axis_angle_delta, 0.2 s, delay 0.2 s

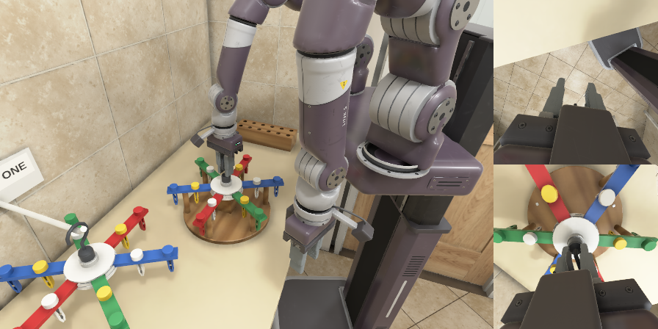R 402 -47 966, 0 0 -100, -79 62 0, 18. L 221 282 986, -1 -1 -100, -71 -70 1, 38. Base. Camera 337 657 1465, 0 -83 -56, -100 -1 1

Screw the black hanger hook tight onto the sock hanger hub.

right position: 0.0 0.0 0.0; rotation: 0.00 0.01 -1.00 15.2; gripper: 5.2
left position: 0.0 0.0 0.0; rotation: 0.91 -0.42 -0.03 0.1
base: 0.0 0.0 0.0
